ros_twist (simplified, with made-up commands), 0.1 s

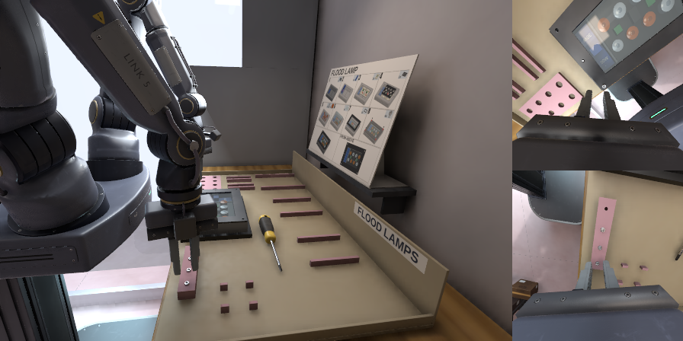R 311 -268 64, 0 0 -100, 97 23 0, 20. L 302 131 94, -1 0 -100, -70 -71 0, 20. Base. Camera 369 -672 365, 15 94 -30, 99 -15 2

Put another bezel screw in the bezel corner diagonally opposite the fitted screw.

right_twist: {linear: {x: 0.001, y: -0.011, z: -0.009}, angular: {x: 0.00, y: 0.00, z: 0.00}}
right_gripper: {position: 0.020}
left_twist: {linear: {x: -0.001, y: -0.036, z: -0.035}, angular: {x: 0.01, y: 0.02, z: 0.92}}
left_gripper: {position: 0.020}
cmd_vel: {linear: {x: 0.000, y: 0.000}, angular: {z: 0.00}}
